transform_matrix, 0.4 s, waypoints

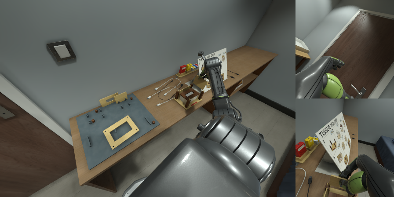R 330 -776 188, 40 -9 -91, -24 -97 -1, 0, tips 15 37 124, 23 50 126, 6 53 124, -11 43 56, -22 42 51. L 253 436 389, 90 -44 0, -42 -85 -33, 96, tips 15 12 123, 21 -106 124, 4 -106 125, -13 -107 122, -28 -104 102. Base. Head -40 45. Camera 80 -54 633, 54 -45 -71, -64 -77 0
right matrix: 0.882 -0.244 0.403 0.330 -0.226 -0.970 -0.093 -0.776 0.413 -0.009 -0.911 0.188; gripper: 0.000; thumb: 0.015 0.037 0.124; index: 0.023 0.050 0.126; middle: 0.006 0.053 0.124; ring: -0.011 0.043 0.056; little: -0.022 0.042 0.051
left matrix: -0.145 -0.416 0.898 0.253 -0.294 -0.848 -0.441 0.436 0.945 -0.328 0.001 0.389; gripper: 0.096; thumb: 0.015 0.012 0.123; index: 0.021 -0.106 0.124; middle: 0.004 -0.106 0.125; ring: -0.013 -0.107 0.122; little: -0.028 -0.104 0.102
base: 0.000 0.000 0.000
head: -0.699 0.792

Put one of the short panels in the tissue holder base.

right matrix: 0.883 -0.245 0.401 0.331 -0.227 -0.969 -0.093 -0.776 0.411 -0.009 -0.911 0.178; thumb: 0.018 0.052 0.119; index: 0.023 0.047 0.124; middle: 0.006 0.047 0.121; ring: -0.011 0.043 0.055
left matrix: -0.144 -0.417 0.897 0.254 -0.294 -0.848 -0.441 0.436 0.945 -0.327 0.000 0.388
head: -0.697 0.792
